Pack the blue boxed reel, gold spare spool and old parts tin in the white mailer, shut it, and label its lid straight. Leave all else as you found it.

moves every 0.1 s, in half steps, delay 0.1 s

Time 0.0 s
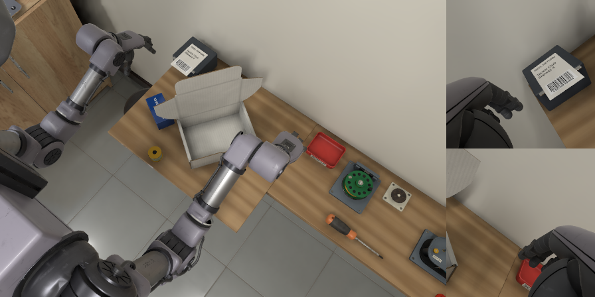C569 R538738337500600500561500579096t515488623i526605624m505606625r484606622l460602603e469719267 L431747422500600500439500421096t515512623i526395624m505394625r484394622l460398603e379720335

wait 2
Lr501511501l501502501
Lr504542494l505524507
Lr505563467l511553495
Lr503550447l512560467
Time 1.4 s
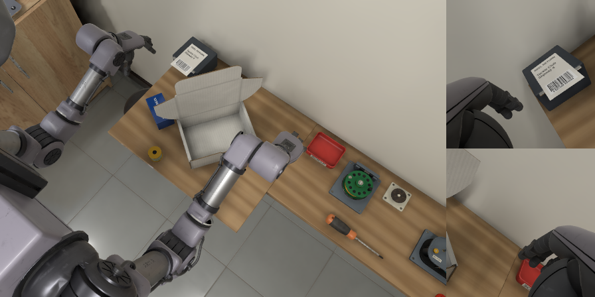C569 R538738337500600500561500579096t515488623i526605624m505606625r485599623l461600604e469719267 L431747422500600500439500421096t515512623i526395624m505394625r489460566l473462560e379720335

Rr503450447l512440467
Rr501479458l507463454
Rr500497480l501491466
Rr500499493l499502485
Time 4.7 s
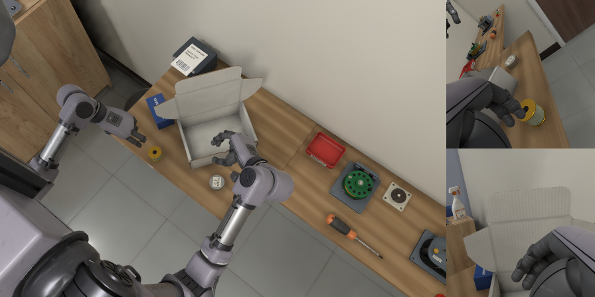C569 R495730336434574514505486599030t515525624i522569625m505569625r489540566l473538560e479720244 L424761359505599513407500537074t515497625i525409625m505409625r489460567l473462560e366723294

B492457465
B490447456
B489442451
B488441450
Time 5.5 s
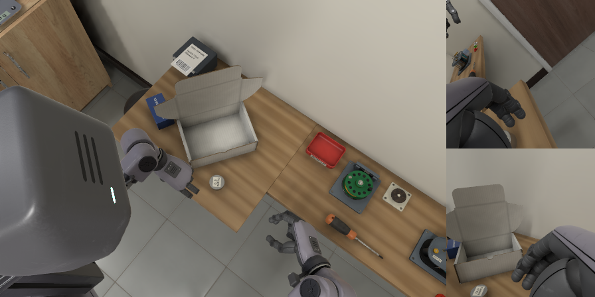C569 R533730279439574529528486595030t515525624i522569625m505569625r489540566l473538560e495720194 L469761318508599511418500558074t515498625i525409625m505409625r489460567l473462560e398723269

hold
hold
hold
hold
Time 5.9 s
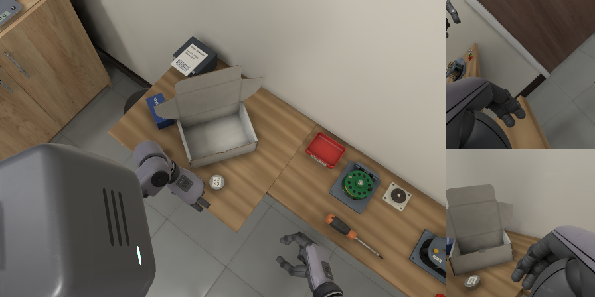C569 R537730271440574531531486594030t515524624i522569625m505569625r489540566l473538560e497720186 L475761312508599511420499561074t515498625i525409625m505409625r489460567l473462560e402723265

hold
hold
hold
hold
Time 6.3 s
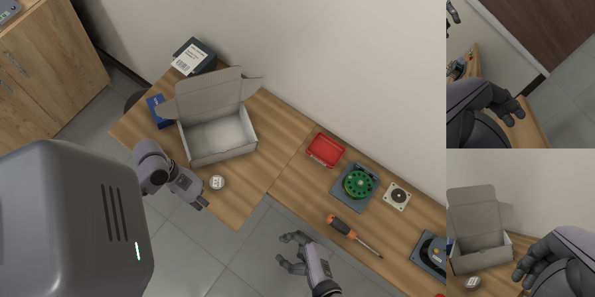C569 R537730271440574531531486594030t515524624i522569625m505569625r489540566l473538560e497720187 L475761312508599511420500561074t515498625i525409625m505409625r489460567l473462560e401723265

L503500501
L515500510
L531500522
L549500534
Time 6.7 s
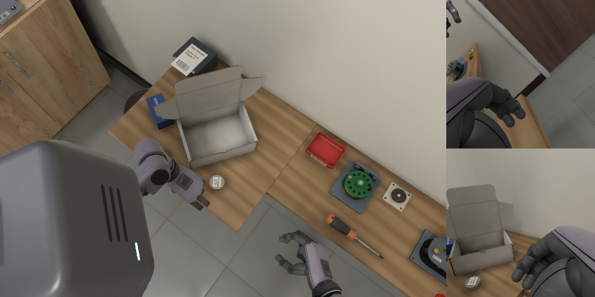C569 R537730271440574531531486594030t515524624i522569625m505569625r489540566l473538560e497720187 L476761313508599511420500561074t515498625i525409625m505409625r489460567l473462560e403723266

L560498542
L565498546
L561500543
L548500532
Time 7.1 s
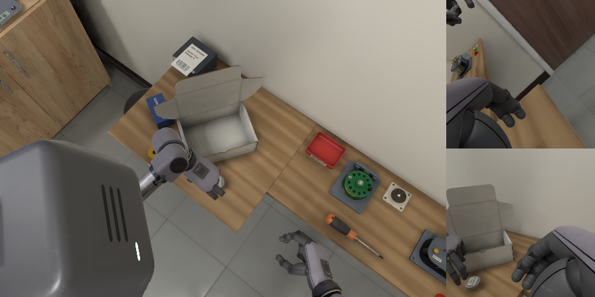C569 R537730271440574531531486594030t515524624i522569625m505569625r489540566l473538560e497720187 L488761322508599511420500561074t515498625i525409625m505409625r489460567l473462560e413724276

L533500522
L518500511
hold
hold
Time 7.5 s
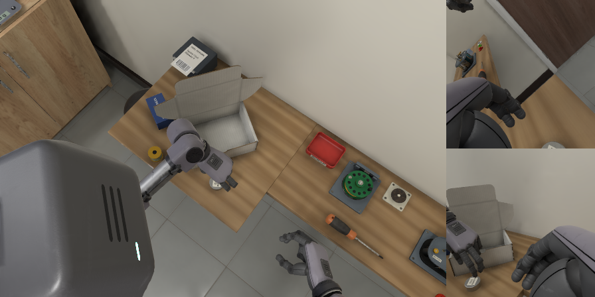C569 R537730271440574531531486594030t515524624i522569625m505569625r489540566l473538560e497720187 L495761327508599511420500561074t515498625i525409625m505409625r489460567l473462560e420723282

hold
L498524501
L498548501t500499500i500502500m500502500
L497564499500502500500t500496500i499506500m500505500
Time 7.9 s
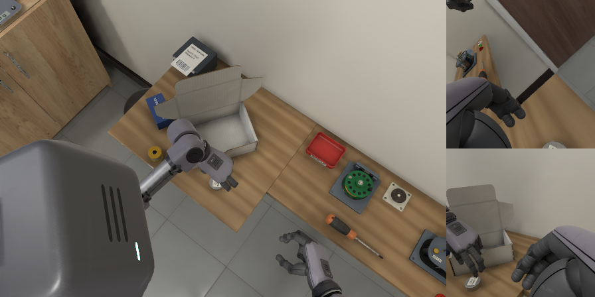C569 R537730271440574531531486594030t515524624i522569625m505569625r489540566l473538560e497720187 L496762327508599511420500561074t515498625i525409625m505409625r489460567l473462560e419723282

L498564501t500493500i499509500m500508500
L498552501t500490500i499510500m500510500
L500538500t500489500i499510500m500511500
L500522500t500490500i499511500m500511500
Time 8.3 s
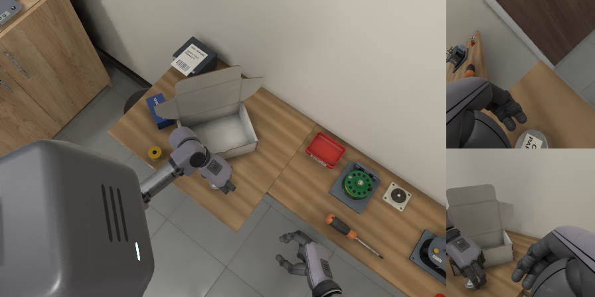C569 R537730271440574531531486594030t515524624i522569625m505569625r489540566l473538560e497720187 L495776327508599511421500561058t515491625i524418625m505417625r489460567l473462560e418724283

Lt500490500i499511500m500511500
L500500500t500498500i500504500m500504500
Lt500495499i500501500m500501499r500500499l500500499
Lt501487498i500503499m500503498r500500497l500500497
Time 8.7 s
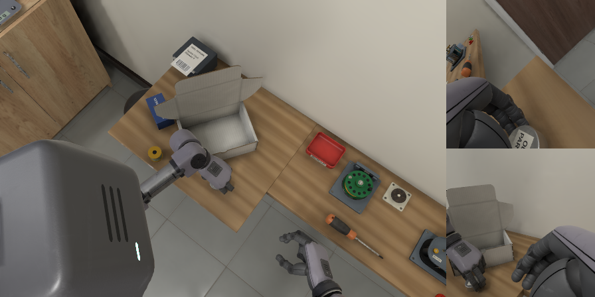C569 R537730271440574531531486594030t515524624i522569625m505569625r489540566l473538560e497720187 L495779327508599511421500561043t515485625i523427626m505426626r489460567l473462560e418724283

Lt501482496i500506498m500506497
Lt501484497m500508497r500500497l500500497
Lt501483497i499510499m500511498r500500497l500500498
L500496500i499511499r500500497l500500498
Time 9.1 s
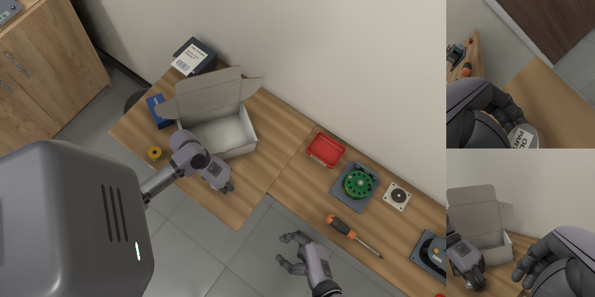C569 R537730271440574531531486594030t515524624i522569625m505569625r489540566l473538560e497720187 L495779327508599511421500561041t515482624i523426625m505426625r489460563l473462557e418724283

L500474500r500500497l500500498
L499450503500498500500r500500497l500500498
L493428508500490500500
L485418518500482500500i499509498m500509497r500499498l500499498
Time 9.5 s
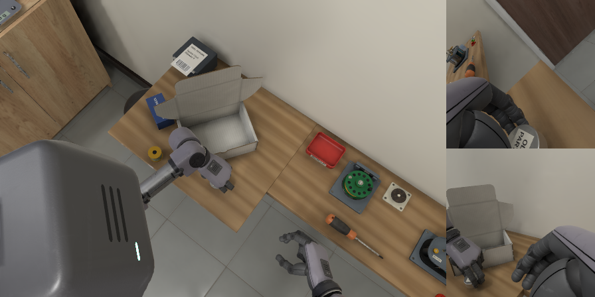C569 R537730271440574531531486594030t515524624i522569625m505569625r489540566l473538560e497720187 L495773327508599511421500561041t515483624i523427626m505427626r489460559l473462554e418724283

L475426526500472500500
L470436533498466501500
L470448536498464501500t502482497r500499498l500499499
L472454539500462500500
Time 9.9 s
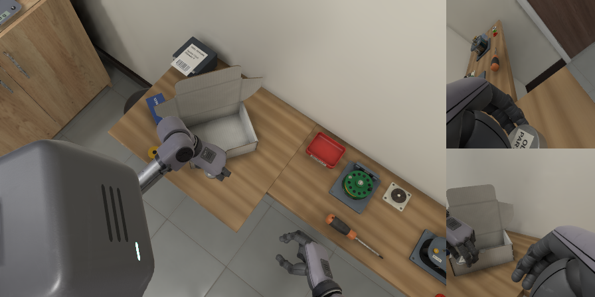C569 R537730271440574531531486594030t515524624i522569625m505569625r489540566l473538560e497720187 L491757332506599512411500545041t515483624i523427626m505427625r488459558l473461552e413724283

L476464543500464500500
L482474549500464500500r500499500l500499499
L488486555500464500500
L492496560500462500500
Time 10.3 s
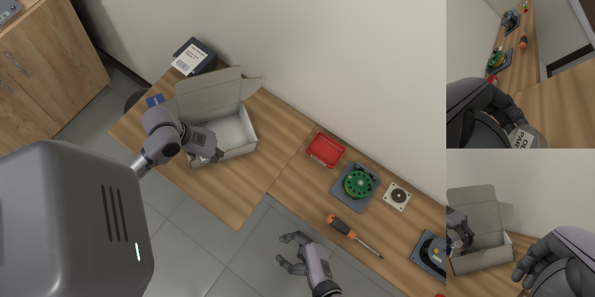C569 R537730271440574531531486594030t515524624i522569625m505569625r489540566l473538560e497720187 L485749341503599513402500519041t515483624i523427626m505427625r488458556l472460551e407724288

L498508565503462501500
L504516571503464501500
L506520570500466500500
L506522570500466500500
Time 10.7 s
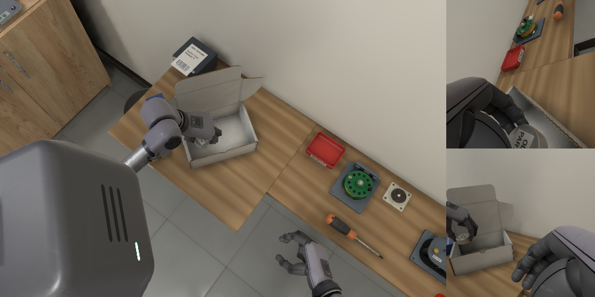C569 R537730271440574531531486594030t515524624i522569625m505569625r489540566l473538560e497720187 L484750355499599514400500491041t515483624i523427626m505427625r488457556l472460551e406724295

L503520558502472499500
L504514539502480499500
L502508520503488501500
hold
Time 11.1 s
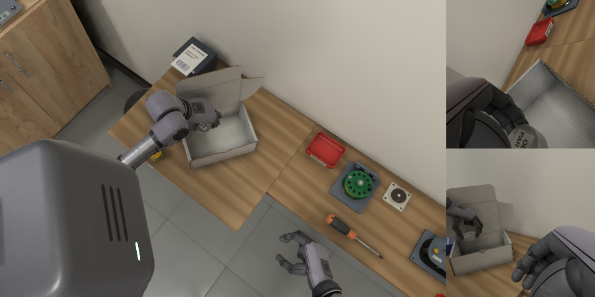C569 R537730271440574531531486594030t515524624i522569625m505569625r489540566l473538560e497720187 L485754368496599513404500471041t515483624i523427626m505427625r488457556l472460551e407723301

L500500500500500500500
hold
hold
L500520500
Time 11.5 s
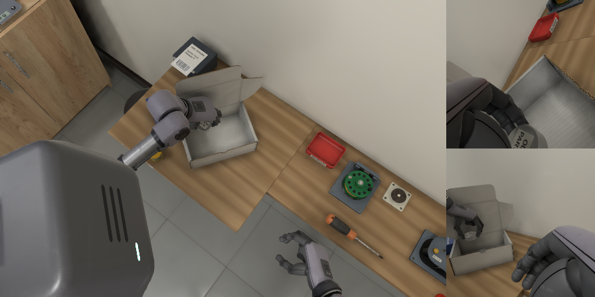C569 R537730271440574531531486594030t515524624i522569625m505569625r489540566l473538560e497720187 L485755368496599513405500469041t515483624i523427626m505427625r488457556l472460551e408723301

L501544502
L501564502
L500572500
L499570498
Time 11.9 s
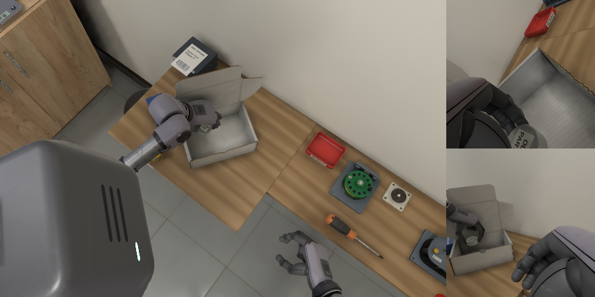C569 R537730271440574531531486594030t515524624i522569625m505569625r489540566l473538560e497720187 L485762369496599513405500469041t515483624i523427626m505427625r488457556l472460551e408723300

L499562498
L500544500
L500532500t501487498i500507499m500507498
L500516500t500495500i500502500m500502500
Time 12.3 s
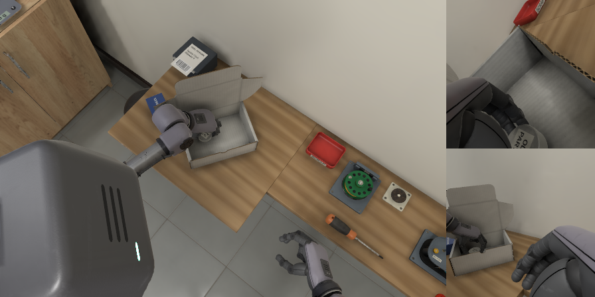C569 R537730271440574531531486594030t515524624i522569625m505569625r489540566l473538560e497720187 L485776369496599513405500469041t515483624i523427626m505427625r488457556l472460551e409723298

Lt500501500i500499500m500499500
hold
Li500499500m500499500
Lt501500500i500499500
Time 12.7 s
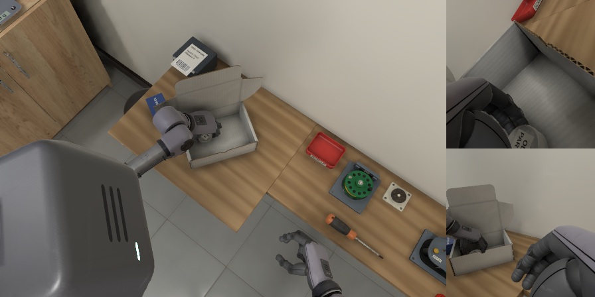C569 R537730271440574531531486594030t515524624i522569625m505569625r489540566l473538560e497720187 L485778369496599513405500469044t515485625i523426626m505426626r488457556l472460551e409723298

Lt500502500i500497500m500497500
Lt500506500i501492500m500492500r500501503l500501502
Lt500509500i501490500m500490500r500501505l500501504
Lt500506500r500501505l500501504
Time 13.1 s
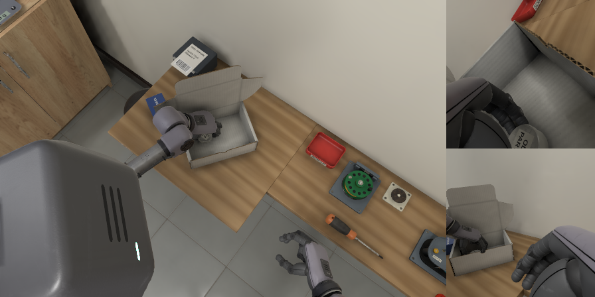C569 R537730271440574531531486594030t515524624i522569625m505569625r489540566l473538560e497720187 L485778369496599513405500469051t515487625i523422626m505422626r488458557l472460551e409723298

Lt500502500r500501505l500501505
Lr500501505l500501504
Ll500501504
hold
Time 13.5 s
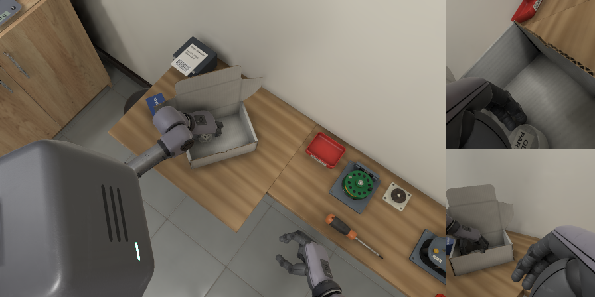C569 R537730271440574531531486594030t515524624i522569625m505569625r489540566l473538560e497720187 L485778369496599513405500469063t515493625i524415626m505414626r489459564l473462557e409723298

hold
hold
L500476500
L501448502
L505426501500502500500
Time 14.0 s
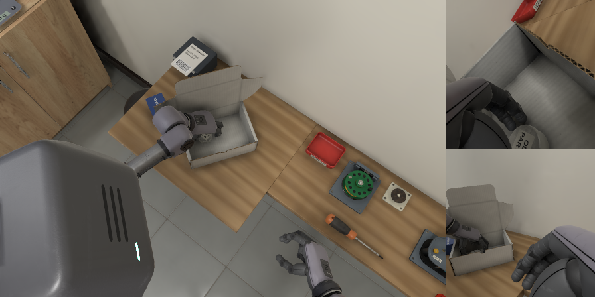C569 R537730271440574531531486594030t515524624i522569625m505569625r489540566l473538560e497720187 L485776369496599513405500469063t515492625i524415626m505414626r489460566l473462559e408723298

L516418500t500499500m500502500
L545424498495500499500t500495500i500504500m500506500
L572440498492500498500t500492500i499507500m500509500
L594458499490500499500t500490500i499510500m500510500
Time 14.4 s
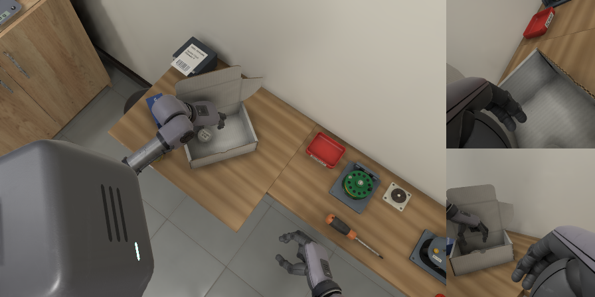C569 R537730271440574531531486594030t515524624i522569625m505569625r489540566l473538560e497720187 L487762369496599513405500470062t515492625i524415626m505415626r489460566l473462559e412722300

L602476497490500499500t500490500i499506500m500506500
L606484497489500497500t500497500i500505500m500504500
L602488497491500496500t500497500i500504500
L580490498494500497500t500498499i500503499m500503499
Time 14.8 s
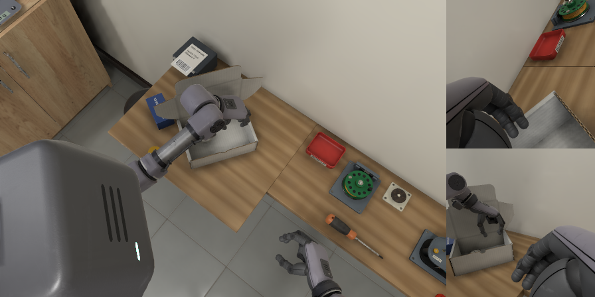C569 R537730271440574531531486594030t515524624i522569625m505569625r489540566l473538560e497721187 L510754368498600504405500470040t515481625i523425626m505426626r489460566l473462559e433717303

L558492497494500497500t500492499i500505499m500505499r500500498l500500498
L531496498t499500500i500501500m500501500r500500501l500501500
Lt500501500i500499500m500499500l500500501
Ll500500501
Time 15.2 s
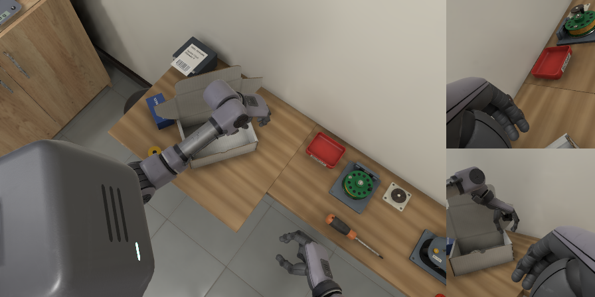C569 R537730271440574531531486594030t515524624i522569625m505569625r489540566l473538560e497720187 L524752368500600500405500470031t515476624i523429625m505430625r489460565l473462558e444711306

Lt500501500i500499500
Lm500499500
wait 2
L498502501
hold
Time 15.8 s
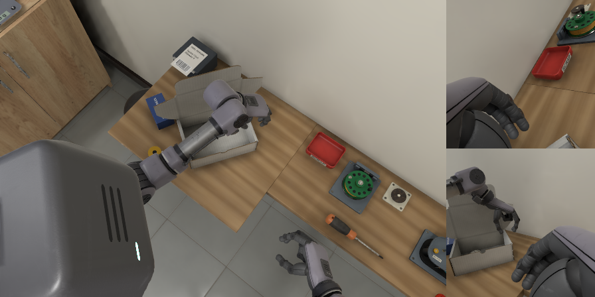C569 R537730271440574531531486594030t515524624i522569625m505569625r489540566l473538560e497720187 L524752368500600500405500470036t515479624i523427625m505428625r489460566l473462560e444711306

hold
hold
L500518500
L501538502
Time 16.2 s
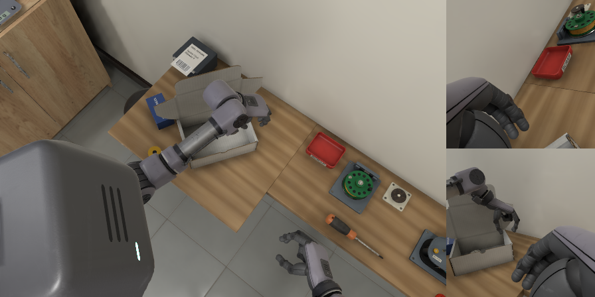C569 R537730271440574531531486594030t515524624i522569625m505569625r489540566l473538560e497720187 L524752368500600500405500470036t515479624i523427625m505428625r489460566l473462560e443711306

L500550500
L500548500t500499500i500501500m500502500
L500542500t500495500i500505500m500505500
L498532501
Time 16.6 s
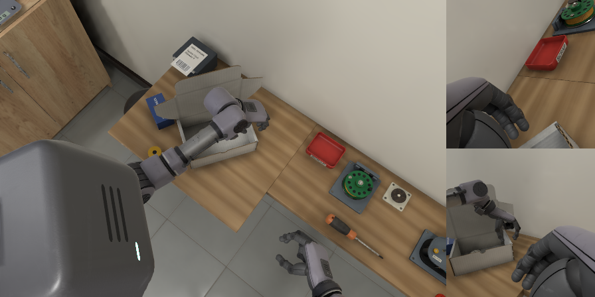C569 R537730271440574531531486594030t515524624i522569625m505569625r489540566l473538560e497720187 L524761368500600500405500470036t515479624i523428625m505428625r489460566l473462560e443711306

L500518500t500496500i500505500m500505500
L500506500t500497500i500505500m500505500
Lt500497500i500505500m500505500
Lt500496500i500505500m500505500
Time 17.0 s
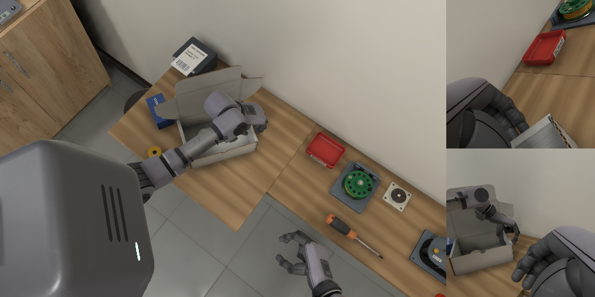C569 R537730271440574531531486594030t515524624i522569625m505569625r489540566l473538560e497720187 L524766368500600500405500470023t515473624i522435625m505435625r489460566l473462560e443711306

Lt500496500i500505500m500505500
Lt500496500i500505500m500505500
Lt500496500i500505500m500505500
Lt500496500i500505500m500505500
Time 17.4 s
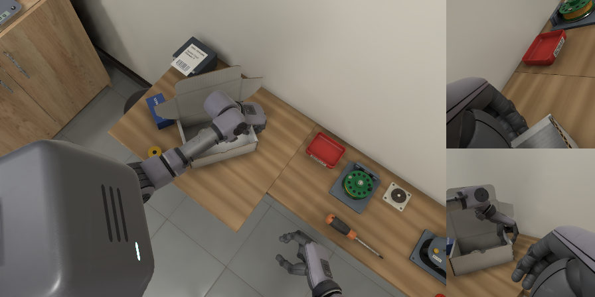C569 R537730271440574531531486594030t515524624i522569625m505569625r489540566l473538560e497720187 L524766368500600500405500470014t515469624i522440625m505441625r489460566l473462560e443711306

Lt500496500i499505500m500501500
L499500489500506500500t500498500i499506500m500499500
L500500475500518500500t500496499i500502499m500503499r500500499
L499502462500528500500t501490496i500505497m500506497r500500497l500500498
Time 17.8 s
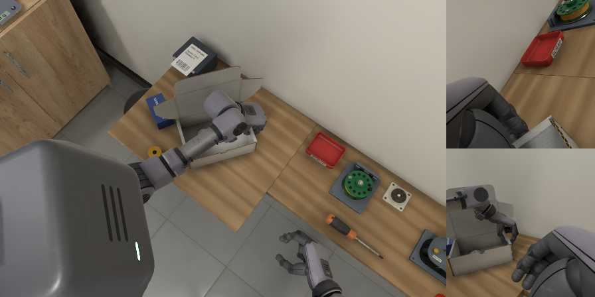C569 R537730271440574531531486594030t515524624i522569625m505569625r489540566l473538560e497720187 L523766367500600500404500473008t515467625i521445626m505443626r489460566l473462560e443712306

L498502455500532500500t502483494i499507496m500509496
L496500452500534500500t502483494i499509496r500500497l500500497
L495500450500536500500r500500497
L493500451500538500500r500500497l500500498
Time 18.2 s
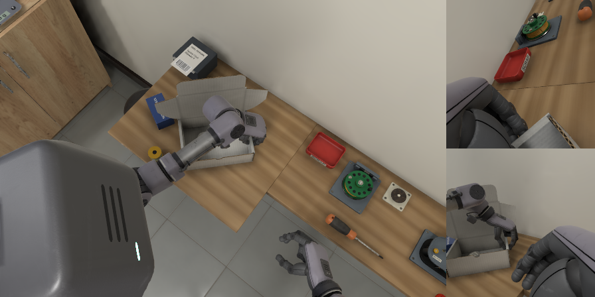C569 R537730271440574531531486594030t515524624i522569625m505569625r489540566l473538560e497720187 L523766357500600501400500497005t515465624i521445625m505446625r489460563l473462557e441713303

L490500450498538501500r500500497l500500498
L487500452498538501500r500500497l500500498
L486500455497538499500
L484500456499536498500m500505498r500499497l500499498
